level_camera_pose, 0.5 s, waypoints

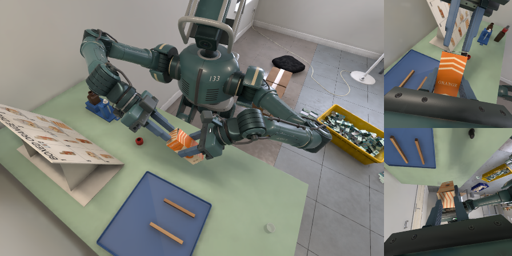R -51 413 308, 73 64 -25, 19 16 97, 28. L -1 461 291, -78 63 6, 18 13 98, 44. Base. Camera 672, 4 78 62, 100 -5 0
R487603327573564475519516597028 L500615323422563506518513598044 B500500500

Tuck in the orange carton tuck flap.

R488604325572564473521517596028 L500615323422563506518513598042
